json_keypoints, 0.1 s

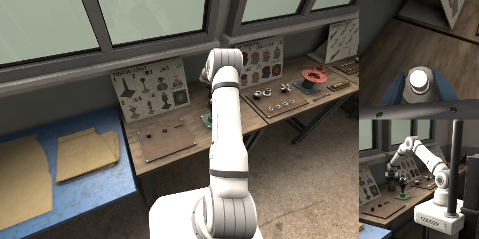R 787 -259 908, 45 -51 -73, -75 -66 0, 47. Camera 0 136 1575, 63 -12 -76, -19 -98 0
{"arm": {"points": [733.3, -197.0, 995.3, 812.6, -236.8, 907.8, 762.4, -280.6, 907.6]}}

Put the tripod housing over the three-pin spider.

{"arm": {"points": [733.5, -197.0, 995.1, 797.6, -249.9, 907.6, 777.6, -267.4, 907.5]}}
